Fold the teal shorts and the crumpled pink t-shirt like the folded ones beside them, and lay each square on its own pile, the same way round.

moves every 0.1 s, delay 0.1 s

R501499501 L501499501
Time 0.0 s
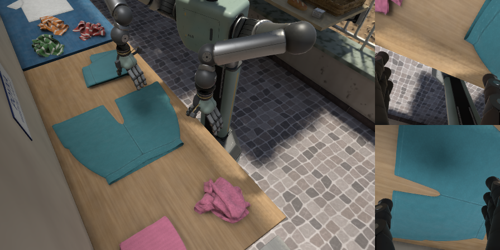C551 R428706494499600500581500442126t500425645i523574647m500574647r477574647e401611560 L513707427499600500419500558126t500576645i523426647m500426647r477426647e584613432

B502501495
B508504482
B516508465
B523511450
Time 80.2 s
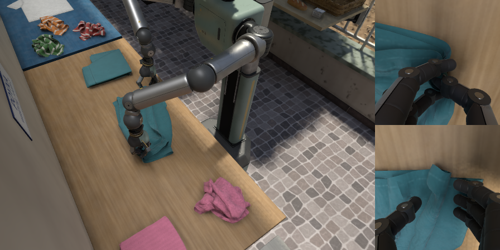C551 R438753531486598490582517555045t500468645i523531646m500531647r477530647e420643594 L443755420500600500417500444000t500501640i523514639m500485648r477510640e511652431

R500484500
R499481499501500498500
R497482498501500498500
R494485495501500498500
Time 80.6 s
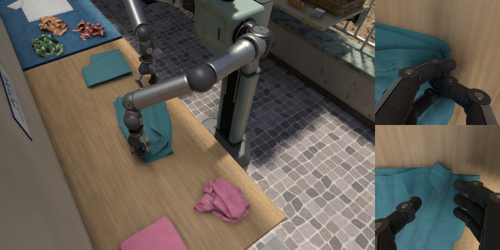C551 R438746530488599492582515555045t500468645i523531646m500531647r477530647e421639596 L443755420500600500417500444000t500501640i523514639m500485648r477510640e511652431

R490489492501500498500
R483491488502500498500e501492491
R477492484502500498500
R472492481502500498500
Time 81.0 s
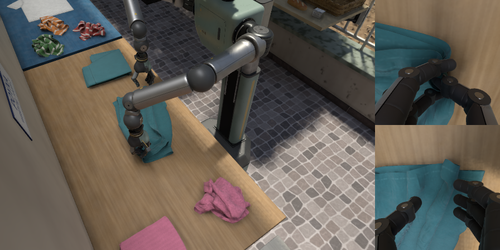C551 R433742527491599493582511555045t500468645i523531646m500531647r477530647e421637595 L443755420500600500417500444000t500501640i523514639m500485648r477510640e511652431

R470494480501500498500
R471497481501500498500
R473499482501500498500
R476501483501500498500
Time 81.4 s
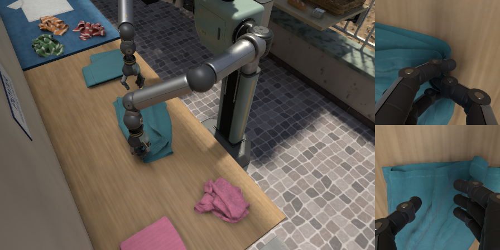C551 R420740518495600496583507556045t500468645i523531646m500531647r477530647e422636589 L443755420500600500417500444000t500501640i523514639m500485648r477510640e511652431

R478502484501500498500
R479504485502500499500e502503475
R481505486501500499500e503502474
R483506488501500499500e502507478
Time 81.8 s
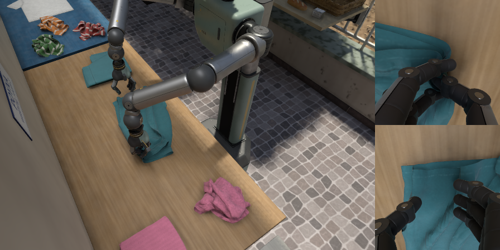C551 R410741511498600498583503556045t500468645i523531646m500531647r477530647e422638579 L443755420500600500417500444000t500501640i523514639m500485648r477510640e511652431

R485506490501500499500e502509480
R487506492
R491504494500500500500
R497502497
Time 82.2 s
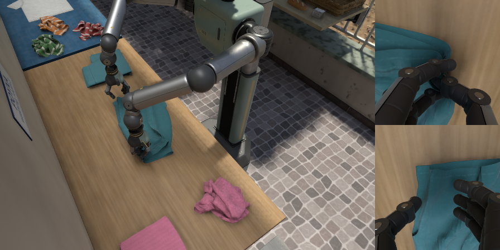C551 R403744506500600500583500556045t500468645i523531646m500531647r477530647e423640572 L443755420500600500417500444000t500501640i523514639m500485648r477510640e511652431

hold
hold
hold
R501502501t500498500i500501500m500501500r500502500
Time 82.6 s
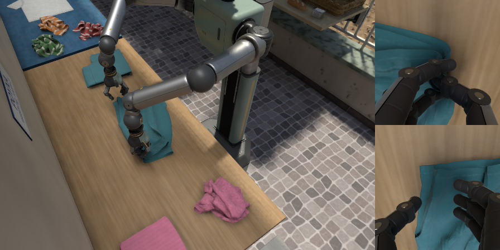C551 R402745505500600500583500556045t500468645i523531646m500531647r477530647e423641570 L443755420500600500417500444000t500501640i523514639m500485648r477510640e511652431

R502505502500500499500
R503509503501500499500
R503511503501500499500i500501500m500501500
R503512502501500499500
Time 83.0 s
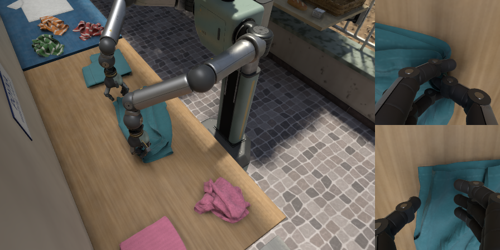C551 R402747506501600500583499556047t500467645i523531646m500531647r477532647e423642570 L443755420500600500417500444000t500501640i523514639m500485648r477510640e511652431

R502513502
R502513502501500499500
R502513501
R501512500
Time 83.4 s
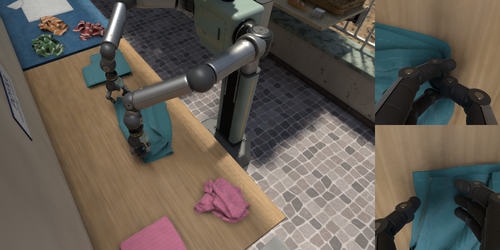C551 R403753507503600502583497556048t500466645i523532646m500532647r477532647e423646568 L443755420500600500417500444000t500501640i523514639m500485648r477510640e511652431

R501512501
R502510502
R501507501
hold
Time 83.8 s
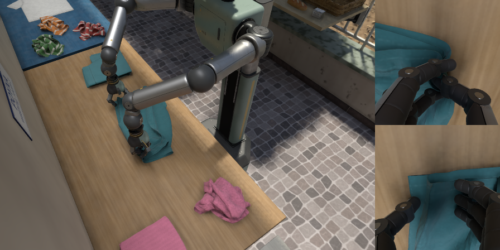C551 R403758507503600502583496556048t500466645i523532646m500532647r477532647e423649567 L443755420500600500417500444000t500501640i523514639m500485648r477510640e511652431

R501502501
hold
Ri500500501
Rt500502500i500499501m500499500r500498500
Rt500505500i500495500m500495500r500495500
Rt500509500i500492500m500491500r500491500
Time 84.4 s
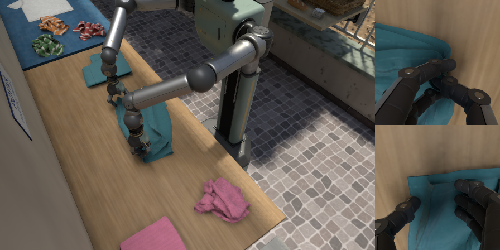C551 R403759506503600502583496556047t500467645i523532647m500532646r477532646e423650567 L443755420500600500417500444000t500501640i523514639m500485648r477510640e511652431

Rt500511500i500489500m500489500r500489500
Rt500512500i500488500m500488500r500488500
Rt500512500i500488500m500488500r500488500
Rt500503500i500498500m500498500r500498500
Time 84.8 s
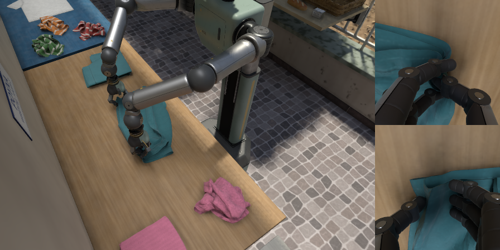C551 R403759507503600502583496556029t500476645i523523647m500523647r477523647e423650567 L443755420500600500417500444000t500501640i523514639m500485648r477510640e511653431

Rt500514495i500493498m500493498r500493498
Rt500525488i500486495m500486495r500486495
Rt500532482i500481493m500481493r500481493
Rt500524486
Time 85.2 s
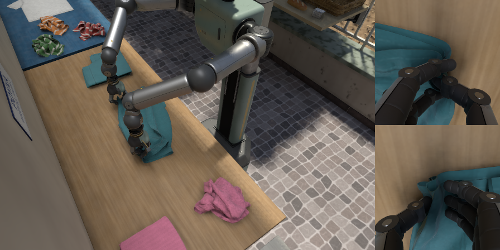C551 R403759506503600502583496556008t500489642i523515645m500515645r477514645e423650567 L443755420500600500417500444000t500501640i523514639m500485648r477510640e511653431

Rt500519489i500490497m500486495r500490496
Rt500517491i500494499r500493498
Rt500515492i500496500m500486496r500495499
Rt500514493i500497499m500487496
